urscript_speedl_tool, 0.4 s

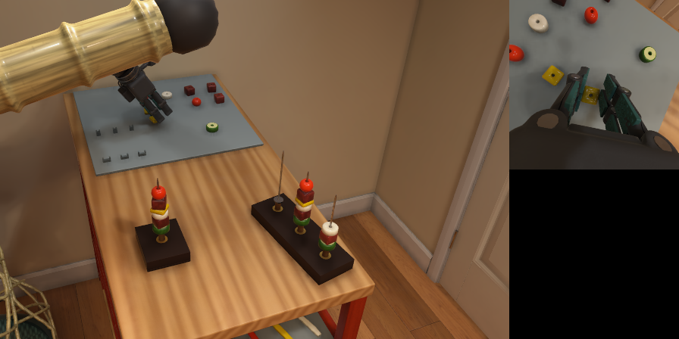R -230 748 1292, 41 86 31, 60 0 -80, 29. Base. Camera 803, 3 59 81, 100 -5 0

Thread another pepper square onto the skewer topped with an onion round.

speedl(in_tool([0.074, 0.180, -0.105, -0.01, 0.00, 0.02]), a=5)
rq_move(197)
set_base([0.000, 0.000, 0.000])
